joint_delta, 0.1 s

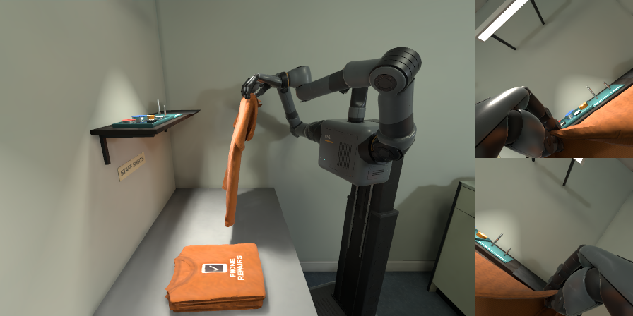R joints -22 76 78 130 70 -75 34, 406 -483 701, 67 -16 -73, 70 -19 69, 0, tips 16 40 124, 24 53 125, 6 51 126, -13 48 121. L joints 140 55 -92 121 57 -68 100, 504 -112 696, 65 -18 -74, -72 18 -67, 0, tips 16 -38 124, 24 -52 125, 6 -53 126, -13 -47 121. Torso joints 761. Base. Camera 807 785 722, -26 -92 -29, -96 27 -2

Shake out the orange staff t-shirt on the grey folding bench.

R490551551454606363481500t504529487i499484493m500488494r500500500 L520493544472692481409500t505468486i499518492m500510495r500500500 T499 B500500500
